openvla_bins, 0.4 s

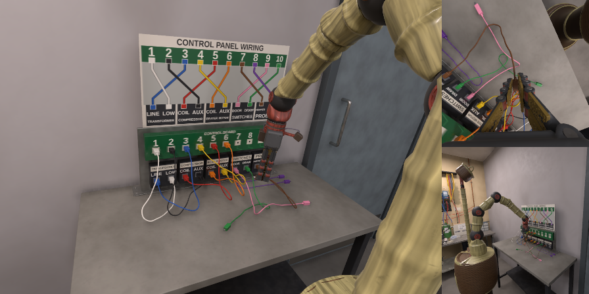R 151 97 903, -15 90 41, -16 39 -91, 13. Base. Camera 612, 8 -91 -40

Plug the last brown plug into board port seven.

112 85 164 121 210 163 0 128 128 128
